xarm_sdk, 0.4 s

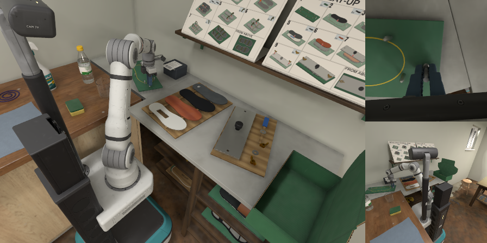R 491 309 39, 1 0 -100, -27 -96 0, 9. Base. Camera -182 -516 711, 57 46 -68, 68 -73 8
arm.set_servo_cartesian([491.0, 309.0, 38.8, -180.0, -0.6, -15.9])
arm.set_gripper_position(72)
base.move(0.0, 0.0, 0.0)

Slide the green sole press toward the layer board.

arm.set_servo_cartesian([483.9, 276.5, 38.4, -180.2, -0.6, -15.9])
arm.set_gripper_position(0)
